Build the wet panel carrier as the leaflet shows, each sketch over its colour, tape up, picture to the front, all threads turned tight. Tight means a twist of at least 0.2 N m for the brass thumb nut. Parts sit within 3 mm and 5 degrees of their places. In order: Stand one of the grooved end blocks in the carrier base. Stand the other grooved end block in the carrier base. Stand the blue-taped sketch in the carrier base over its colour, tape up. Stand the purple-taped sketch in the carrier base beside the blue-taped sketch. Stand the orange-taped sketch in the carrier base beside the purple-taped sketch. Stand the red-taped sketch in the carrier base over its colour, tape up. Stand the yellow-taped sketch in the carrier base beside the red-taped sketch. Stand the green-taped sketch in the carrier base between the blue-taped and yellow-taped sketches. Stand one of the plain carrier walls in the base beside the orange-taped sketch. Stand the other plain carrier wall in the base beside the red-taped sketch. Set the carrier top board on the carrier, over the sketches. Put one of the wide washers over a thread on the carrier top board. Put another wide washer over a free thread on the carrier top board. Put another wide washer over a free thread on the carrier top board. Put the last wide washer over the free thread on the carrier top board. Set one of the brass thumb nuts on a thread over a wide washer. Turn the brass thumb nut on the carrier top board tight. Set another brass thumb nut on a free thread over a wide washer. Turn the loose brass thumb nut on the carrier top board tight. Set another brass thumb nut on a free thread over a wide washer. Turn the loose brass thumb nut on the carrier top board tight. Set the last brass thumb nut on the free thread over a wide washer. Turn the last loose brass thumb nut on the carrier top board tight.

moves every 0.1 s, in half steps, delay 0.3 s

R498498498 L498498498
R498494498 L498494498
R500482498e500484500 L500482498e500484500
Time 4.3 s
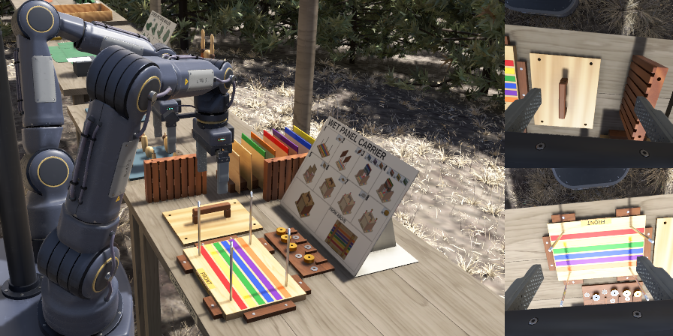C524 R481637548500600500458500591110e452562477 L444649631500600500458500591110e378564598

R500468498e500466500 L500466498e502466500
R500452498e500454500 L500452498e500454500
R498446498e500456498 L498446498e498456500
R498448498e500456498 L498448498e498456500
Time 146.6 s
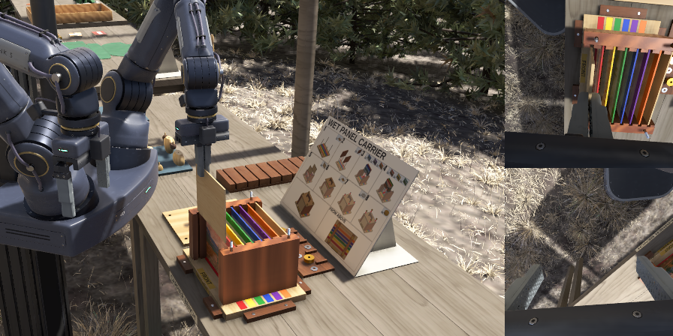C524 R430620490500600500527500596110e360543519 L475641564502600496591500542002e460544633

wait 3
L498502502498500500500
L498506502
L498508504
L498508504
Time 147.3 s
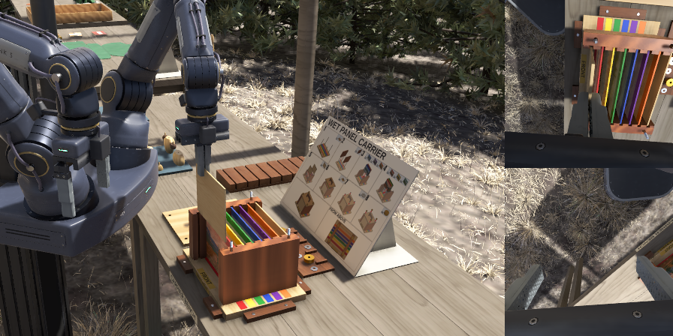C524 R430620490500600500527500596110e360543519 L475641564502600496591500542002e459544634

L498510506
L496510506
L496510506
L498508504
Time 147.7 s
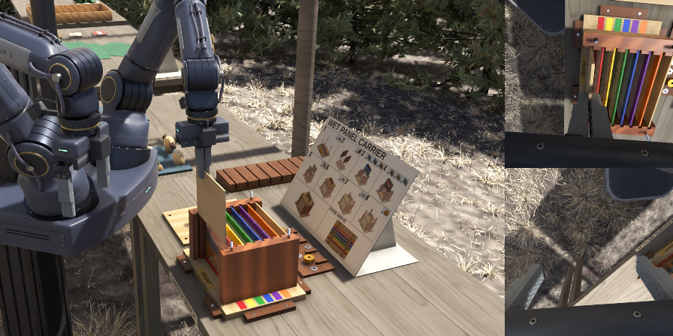C524 R430620490500600500527500596110e360543519 L475642564502600495591500542002e460544634

L500510502502500500500
L500510500504500502500
L500508498506500502500
L500506498504500502500
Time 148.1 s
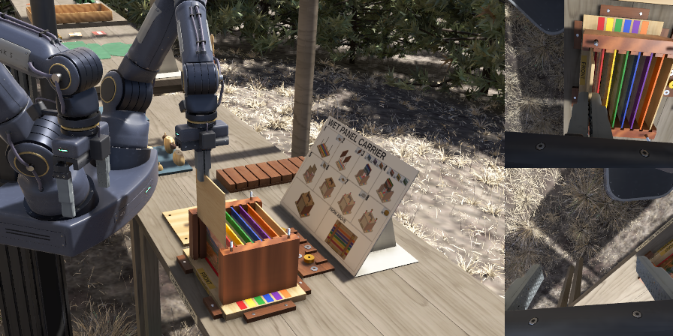C524 R430620490500600500527500596110e360543519 L475645565502600494591500542002e460544633

L500508498504500502500
L500506498504500502500
hold
L498500502
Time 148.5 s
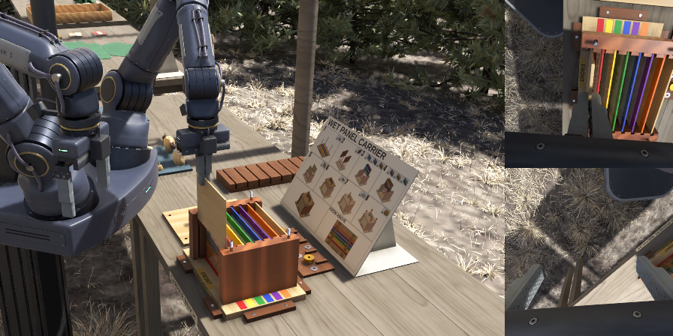C524 R430620490500600500527500596110e360543519 L476647564501600497591500542002e462546630

hold
hold
L498512502
L498528502
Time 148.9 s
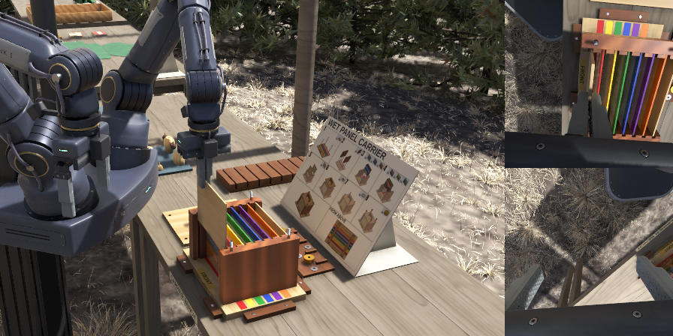C524 R430620490500600500527500596110e360543519 L476648564500600500591500542002e463546629

L498550502
L498564502
L498574500
L498574502
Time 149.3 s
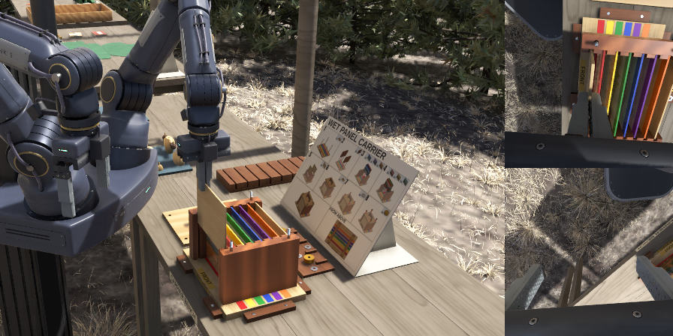C524 R430620490500600500527500596110e360543519 L476651564500600499591500542002e464547627

L498568502
L498558502
L498540502
L498524502498500500511
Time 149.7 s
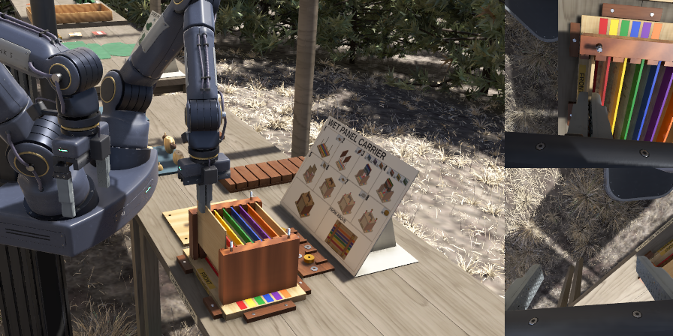C524 R430620490500600500527500596110e360543519 L476665563500600500591500542002e468553620

L498510502
L500502502500500500500
hold
hold
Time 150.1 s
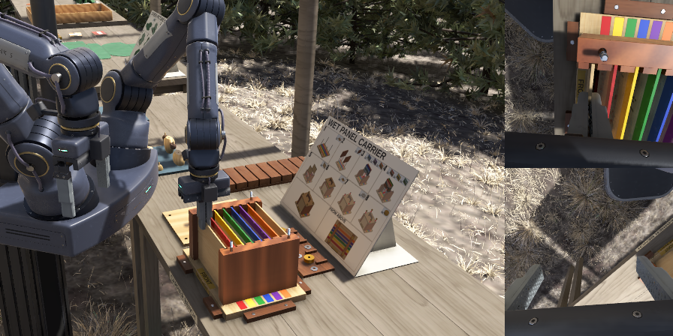C524 R430620490500600500527500596110e359543519 L476675563500600499591500542002e471557615

hold
L498486502
L498470504
L499444508500496500500
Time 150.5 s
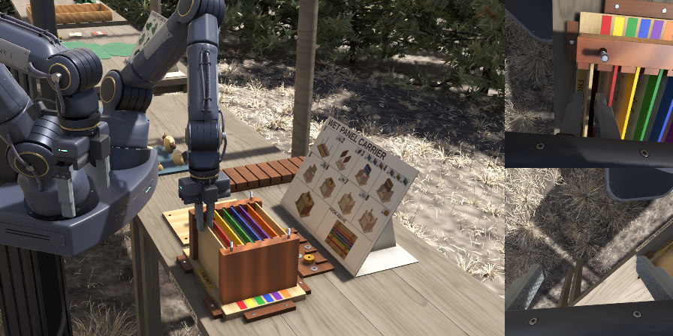C524 R430620490500600500527500596110e359543519 L476675563500600499591500542013e471557614

L497426516500490500529e482466551
L499430546500470500500
L500448578500448500500
L499478604500430500500
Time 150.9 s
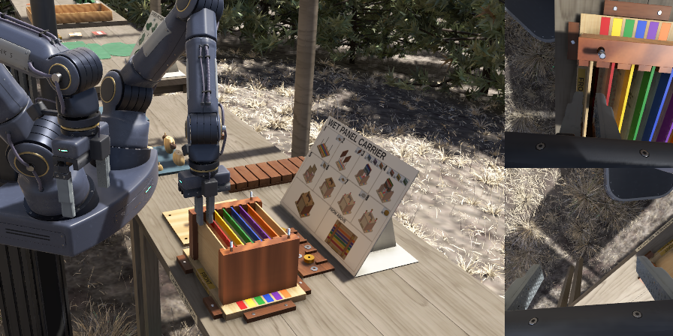C524 R430620490500600500527500596110e359543519 L476670564500600499590500543013e469554618

L498500616500420502500
L499512624500414502500
L499514624500414500500
L499514622502416500500
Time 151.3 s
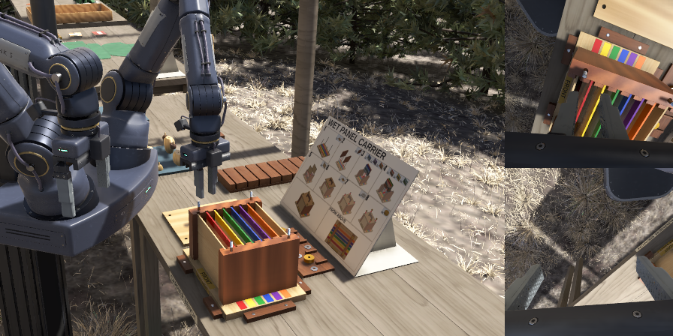C524 R430620490500600500527500596110e360543519 L476659578501600499572500570031e462545632

L499514622502416500500
L498524618500418500500
L498538608500424500500
L498560584502442500500
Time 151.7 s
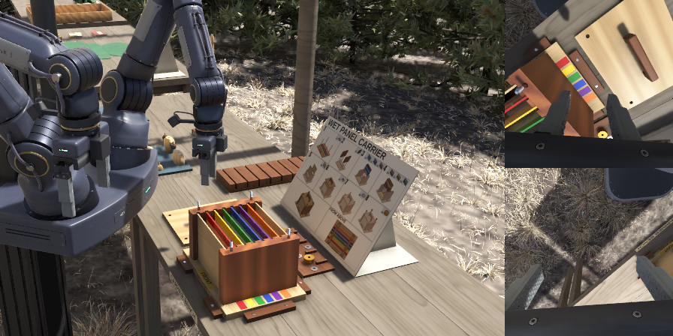C524 R430620490500600500527500596110e360543519 L476661600500600499525501597042e454540645

L500572554502464500500
L500562526502484500500
L499540510500494500500
L498518502
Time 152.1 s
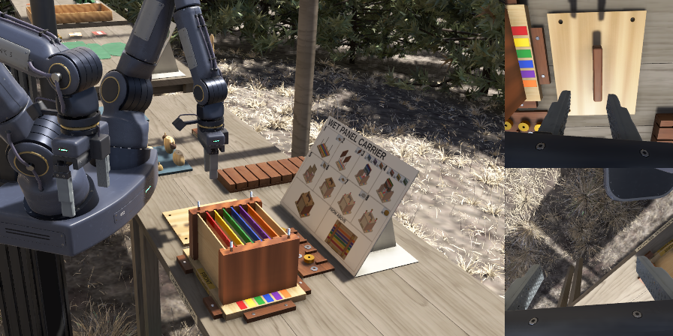C524 R430620491500600500527500596110e360543519 L476670625500600499465501594042e453540650

hold
hold
hold
hold
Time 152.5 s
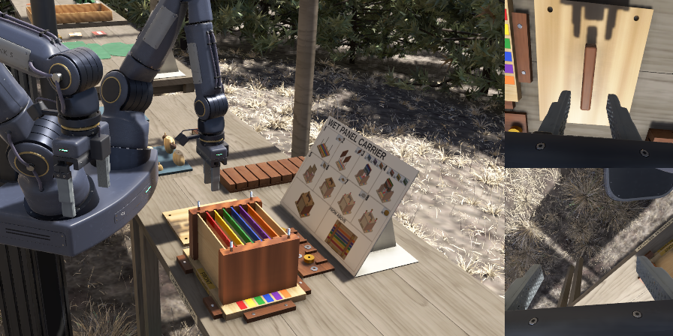C524 R430620490500600500527500596110e360543519 L476679628500600500457500590042e462545643

hold
L500500498
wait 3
L498510500
L498526502
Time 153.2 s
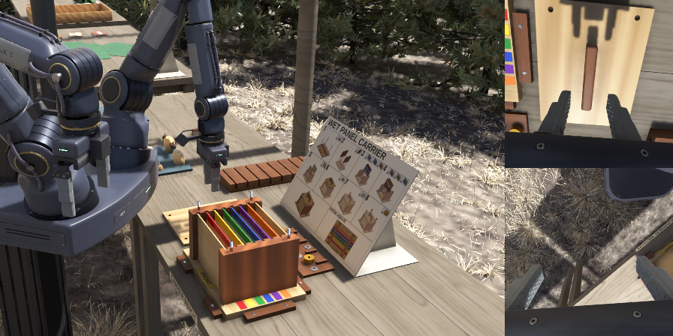C524 R430620490500600500527500596110e360543519 L476680628500600500458500591042e463545642

L498548502
L498564500
L498570500
L500564500
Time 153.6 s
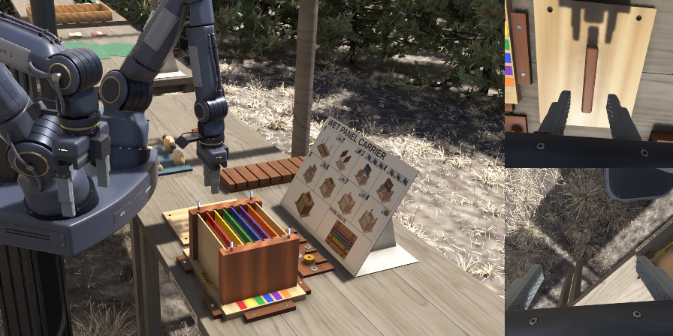C524 R430620490500600500527500596110e360543519 L476681628500600500458500591042e465547640

L500546502
L498528502
L498512502
hold
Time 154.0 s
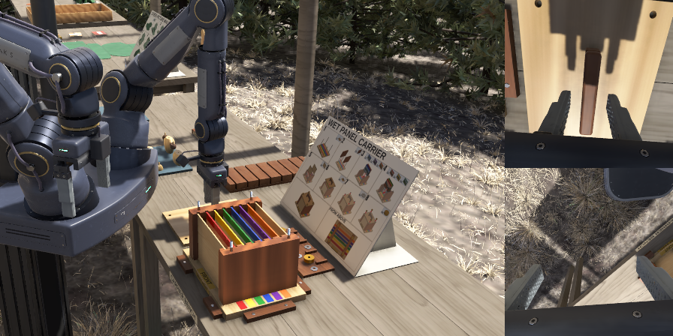C524 R430620490500600500527500596110e359543519 L476694628500600500458500591042e477559626

hold
L498498502500500500460
L498500502500500500460
L498500502500500500460
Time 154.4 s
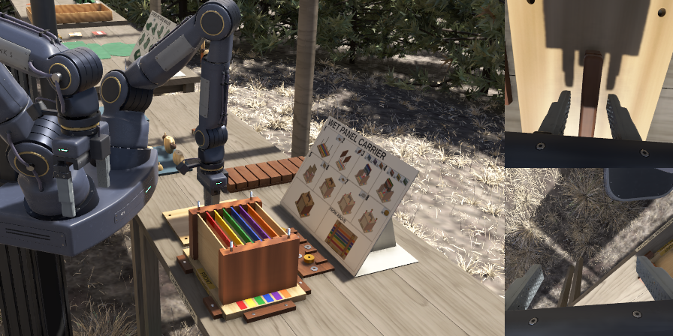C524 R430620490500600500527500596110e359543519 L476700628500600500458500591042e480563623

hold
L498498500500500500468
hold
hold
hold
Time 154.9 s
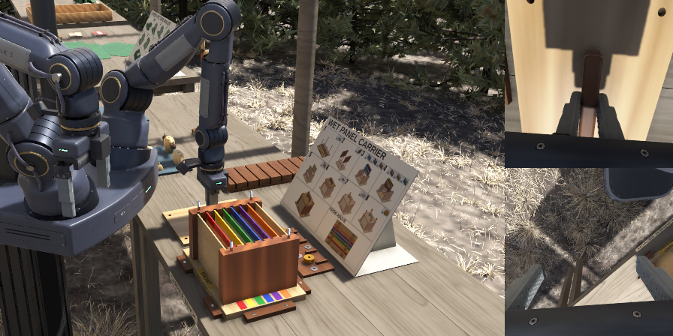C524 R430620490500600500527500596110e360543519 L476700628500600500458500591018e480563623

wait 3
L498484502
L498466502
L500438500
L500418500
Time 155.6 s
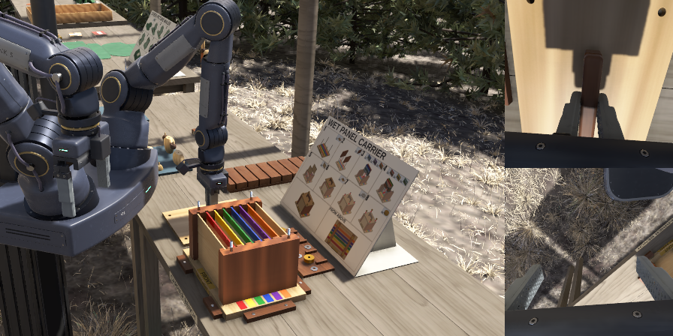C524 R430620490500600500527500596110e360543519 L476700628500600500458500591017e480563623

L498406500
L498406502e411434597
L498404502e405446597
L500404502e404458587
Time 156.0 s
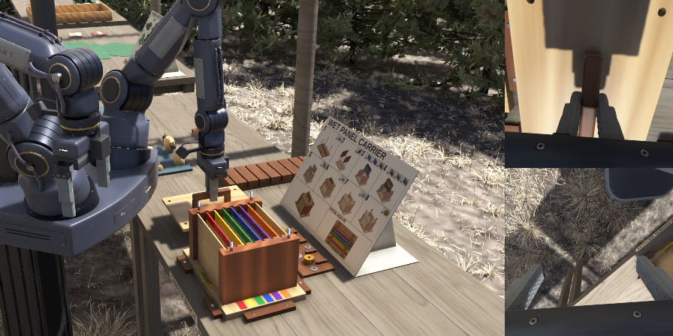C524 R430620490500600500527500596110e359543519 L476686628500600500458500591017e471552633

L498404500e401470575
L498402500e405480567
L498402500502502504500
L502400496504506504500
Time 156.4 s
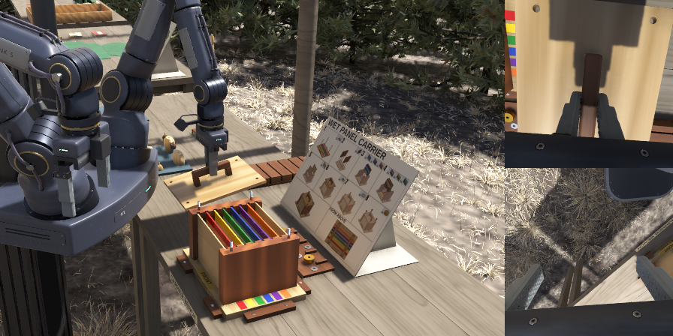C524 R430620490500600500527500596110e360543519 L476666628501600499458501591018e451540652

L508408471502520504500
L518428445500538500500
L528460414500558500500
L535492393500574500500
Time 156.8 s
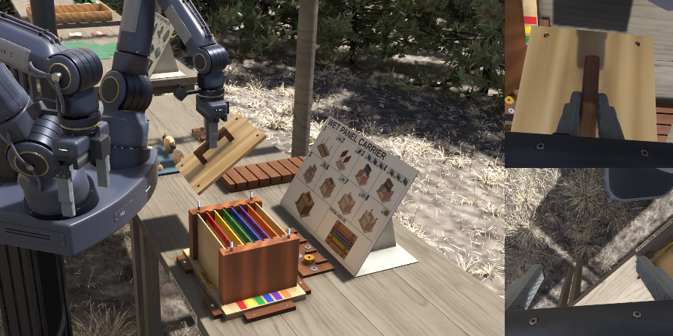C524 R430620490500600500527500596110e360543519 L476646627500600500460500592018e432537665

L538512383500580500500
L539518379500582498500
L540522381498580498500
L540522383498582500500
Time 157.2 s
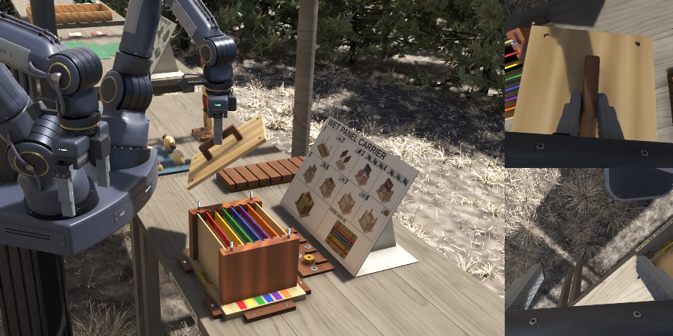C524 R430620490500600500527500596110e360543519 L482640608500600500505500600018e438536659

L540520383498582500500
L538522383498582498500
L533532397498570498500
L530540416496554496500
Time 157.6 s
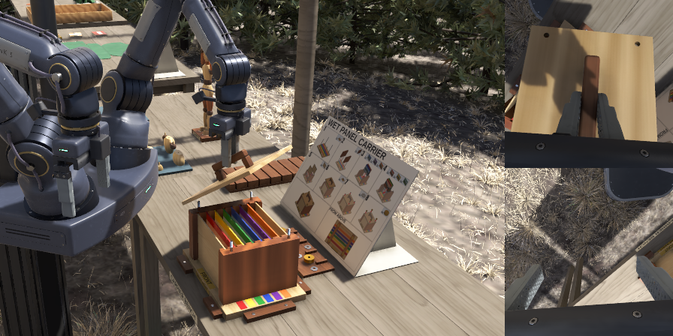C524 R430620490500600500527500596110e360543519 L491644583499600500560500580018e455541641

L519540451496532496500
L509534481
L500520500496504496500
hold
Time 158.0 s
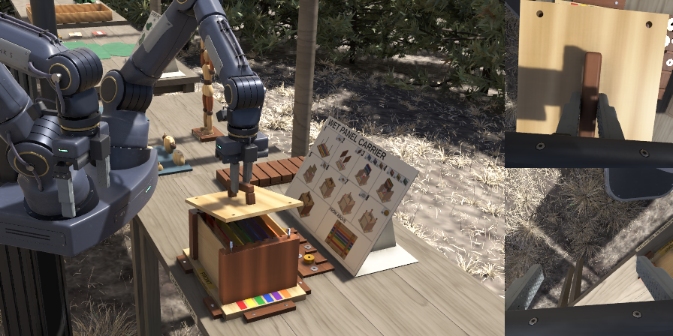C524 R430620490500600500527500596110e359543519 L497651563498600501590501544018e469551625

hold
hold
hold
hold
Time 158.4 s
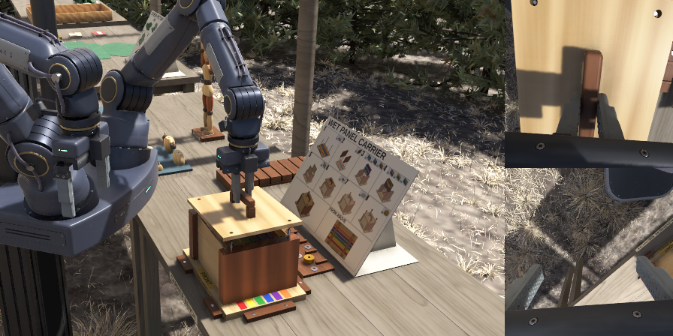C524 R430620490500600500527500596110e359543519 L498655562500600499591500542018e471554622

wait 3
L498498502502500500500
L498502502502500502500
L498506500504502502500
L498508500504502502500
L498508500
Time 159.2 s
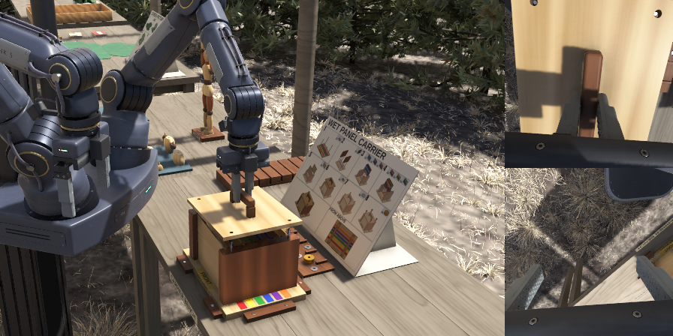C524 R430620490500600500527500596110e359543519 L498655562500600500591500542017e471554622

L500508502
L500508502500500500500
L498508502
L498508502
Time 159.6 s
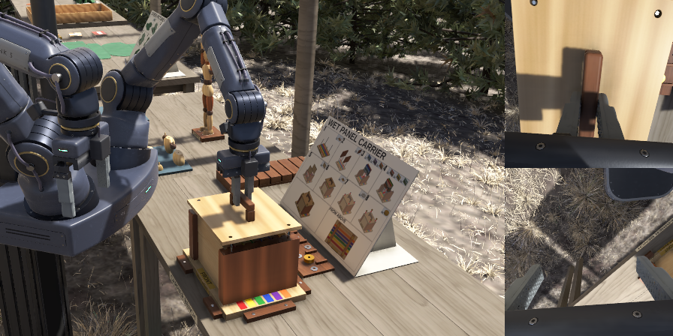C524 R430620490500600500527500596110e359543519 L498657562499600503591500541017e472555620

L498508502
L498510502
L498508502
L498506502
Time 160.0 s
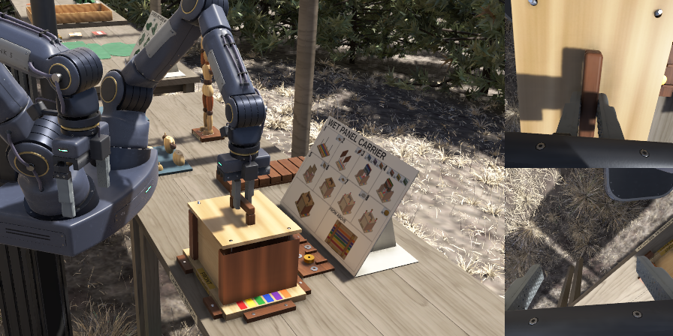C524 R430620490500600500527500596110e359543519 L498659562499600503591500541017e472556619

L498508502
L498498502500500500500
hold
hold
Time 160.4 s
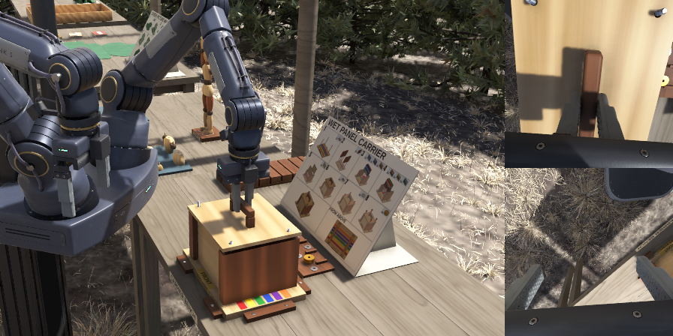C524 R430620490500600500527500596110e359543519 L498661562499600502591500541018e473557619

hold
hold
hold
hold
L498494502502500502500
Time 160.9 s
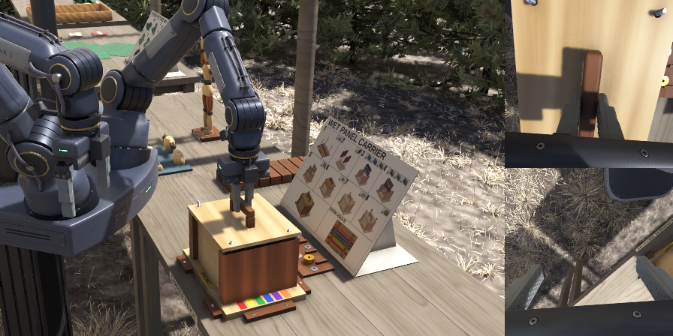C524 R430620490500600500527500596110e359543519 L498661562499600502591500541017e473557619

L498490502504500502500
L500490500504500502500
L498492502504500502500
L498498502
L498504502
L500508502
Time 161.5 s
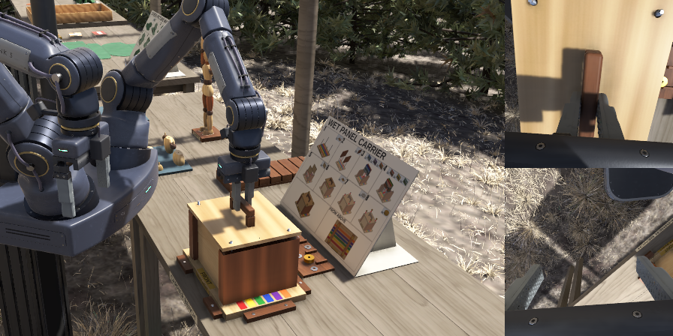C524 R430620490500600500527500596110e359543519 L498660562498600505591500541017e473557618

L498508502
L498510502
L500498502500500500500
L500494502502500502500
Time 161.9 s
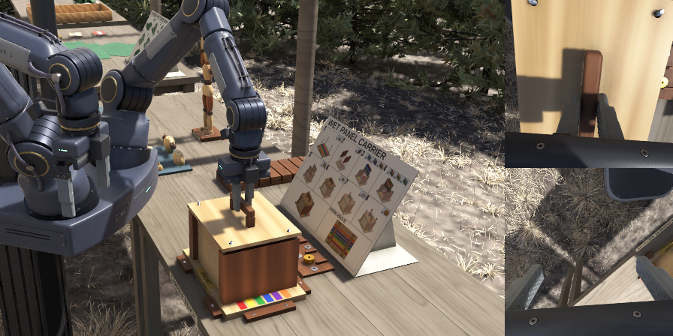C524 R430620490500600500527500596110e359543519 L498661562498600505591500541018e473557618

hold
L498496500500500500500
L498496502
hold
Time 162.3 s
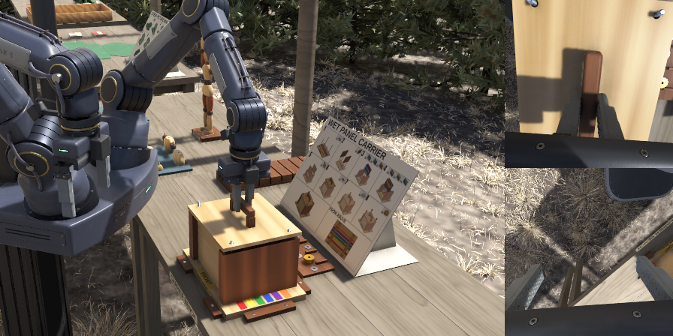C524 R430620490500600500527500596110e360543519 L498661562497600505591500542018e473558617

hold
L498494502502500502500
L498490502504500502500
L498492502504500502500
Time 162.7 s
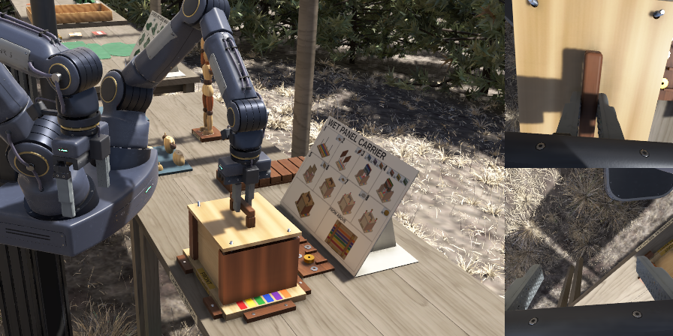C524 R430620490500600500527500596110e359543519 L498661562497600506591500542017e473558617

L498500502
L498506502
L498508504
L498508504
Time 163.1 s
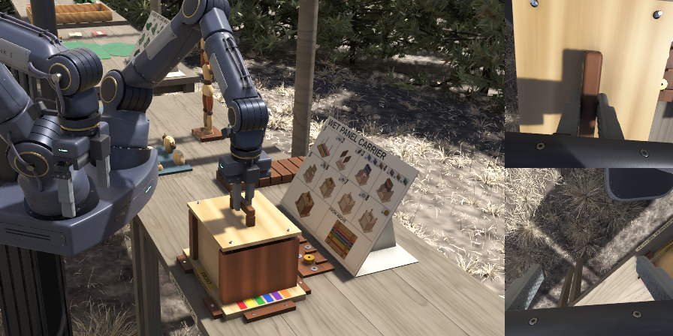C524 R430620490500600500527500596110e359543519 L498660562496600508591500542017e473558617

L498508502
L500504502
hold
hold
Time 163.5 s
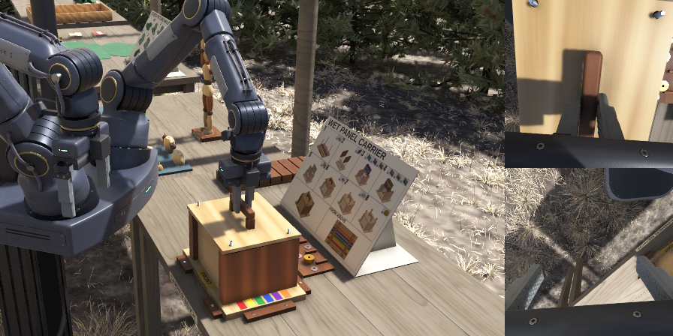C524 R430620490500600500527500596110e359543519 L498662562496600508591501542017e474559616

L498502502500500500519
hold
hold
hold
hold
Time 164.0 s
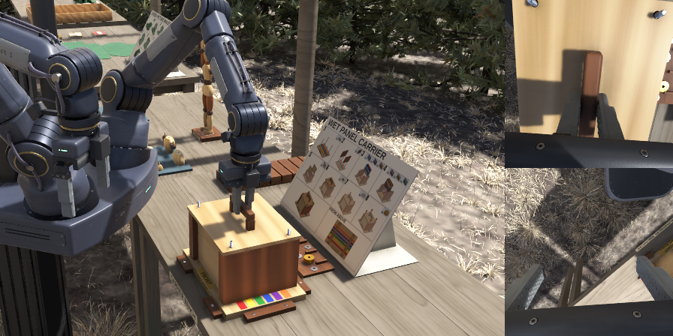C524 R430620490500600500527500596110e359543519 L498662562496600509591500542017e474559615

hold
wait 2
L500486502
L500470502
L502444504498504500500
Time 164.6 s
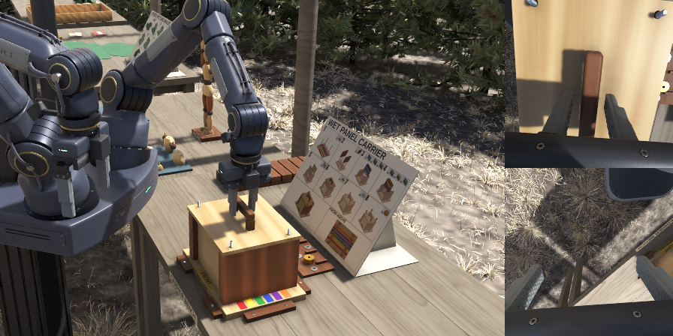C524 R430620490500600500527500596110e359543519 L498663562496600509591500542036e474559615

L509428509498514500489
L532444524496540502500
L557476536494568504500
L576510547492586505500
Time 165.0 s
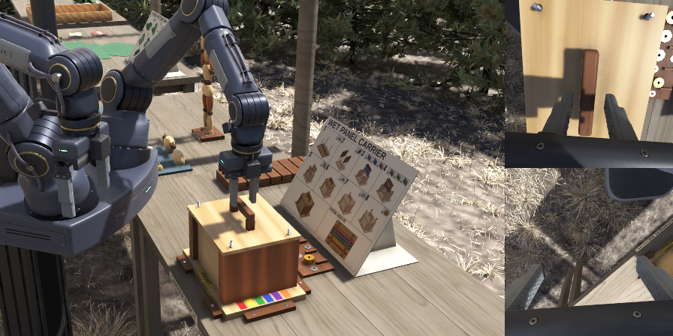C524 R430620490500600500527500596110e359543519 L498655562496600508592500540036e472557617

L580534548492592503500
L580548548492594501500
L578556547492594501500
L575570545494590498500
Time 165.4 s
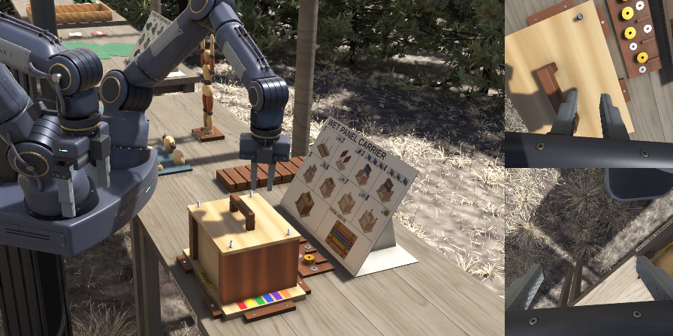C524 R430620490500600500527500596110e360543519 L511652569497600505599504490025e476558626

L567584539494580498500
L552600532496564498500
L538610525496546498500
L519606513498526498500
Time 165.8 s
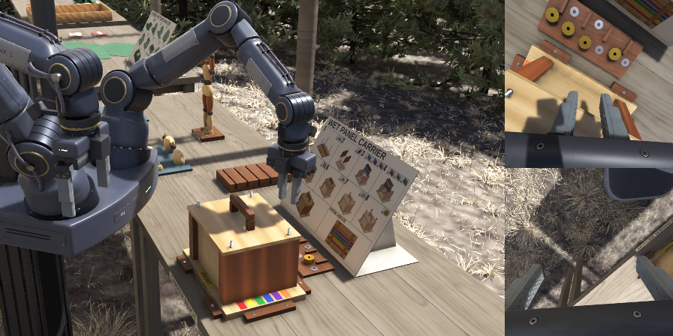C524 R430620490500600500527500596110e359543519 L527665578499600502573502432025e487568634

L509596507498512498500
L502568504500504498500
L498544502
L498516500
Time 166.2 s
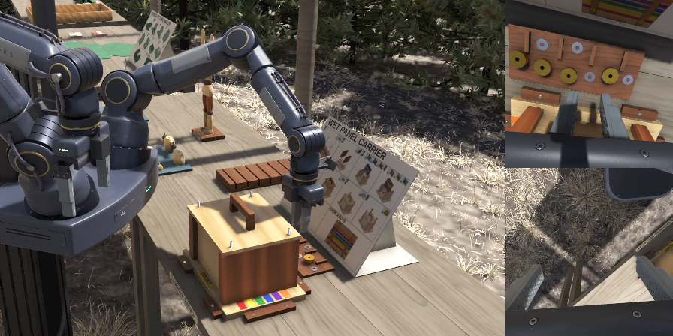C524 R430620490500600500527500596110e359543519 L534687583499600500551501414025e495583636

L498504500
hold
hold
L498498502500500500489
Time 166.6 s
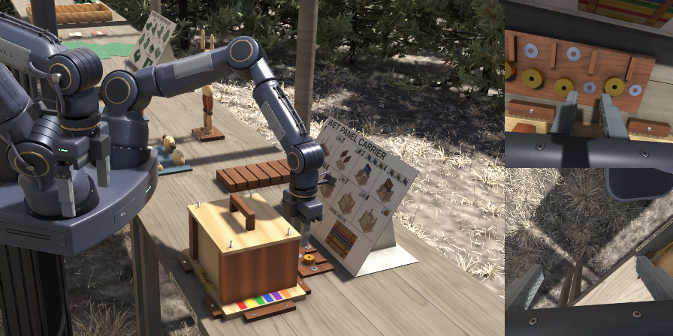C524 R430620490500600500527500596110e359543519 L534695583500600500550500413025e498590634

hold
hold
hold
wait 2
L500504500500498500500
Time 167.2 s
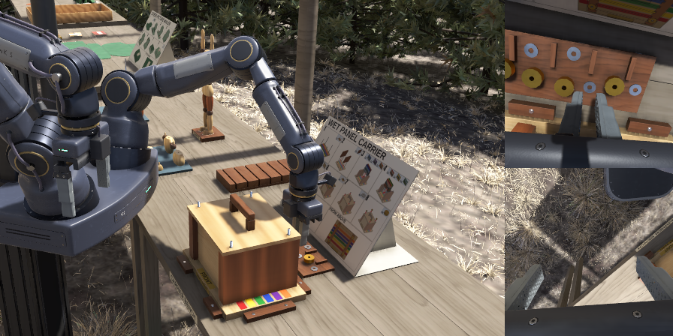C524 R430620490500600500527500596110e359543519 L534695583500600500550500413014e498590634

L498514500500492500500
L498526500498486500500
L498536500498486500500
L498536500500490500500
L496528500
L498516500500498498509
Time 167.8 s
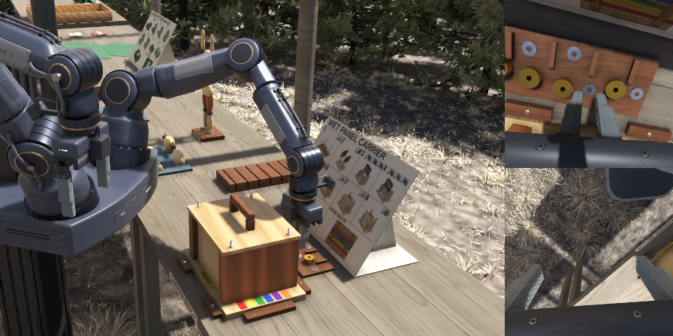C524 R430620490500600500527500596110e359543519 L534698583500600500555500416014e498591633

hold
hold
hold
L500500502
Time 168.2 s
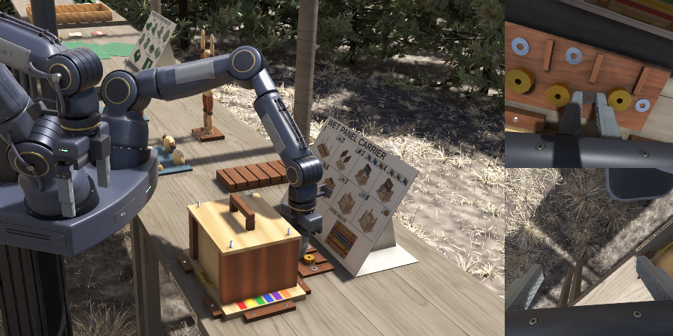C524 R430620490500600500527500596110e359543519 L534704582499600500558500419014e499595631

L500502502
L498506502
L498506502
hold
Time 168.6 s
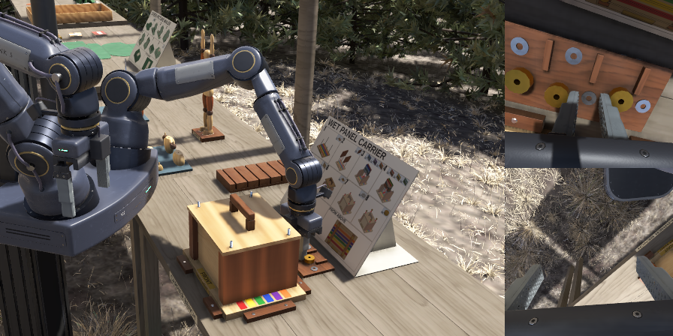C524 R430620490500600500527500596110e359543519 L534705582500600500559500419023e499595631

L498504502500500500477
hold
hold
hold
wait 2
